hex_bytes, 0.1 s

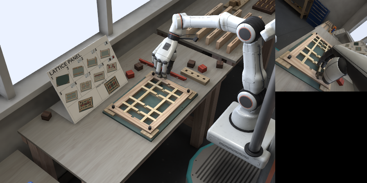R 151 1236 1524, -2 100 1, -61 -1 -79, 25, tips 21 44 177, 34 89 178, 9 90 178, -14 57 94, -30 55 85. Base. Camera 1318, 0 67 74, 100 0 0

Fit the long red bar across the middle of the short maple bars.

732714806800800800D1F800800800800800800800800800800800800800800800800800800
